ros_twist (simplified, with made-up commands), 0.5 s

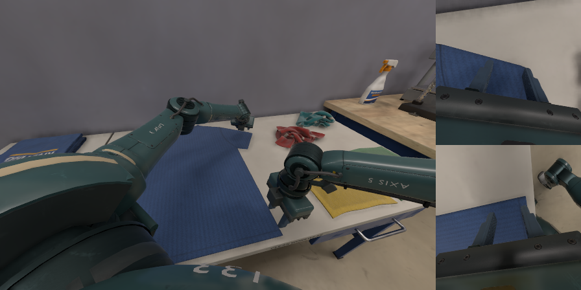R 371 44 875, -1 0 -100, -65 -76 1, 44. L 753 372 872, 65 25 -72, 36 -93 0, 53. Base. Head 37 37. Camera 98 52 1285, 63 48 -60, 60 -80 0

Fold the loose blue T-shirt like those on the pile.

right_twist: {linear: {x: 0.001, y: 0.000, z: -0.008}, angular: {x: 0.00, y: 0.00, z: 0.00}}
right_gripper: {position: 0.044}
left_twist: {linear: {x: 0.000, y: 0.000, z: 0.000}, angular: {x: 0.00, y: 0.00, z: 0.00}}
left_gripper: {position: 0.053}
cmd_vel: {linear: {x: 0.000, y: 0.000}, angular: {z: 0.000}}
head: {pan: 0.00, tilt: 0.00}
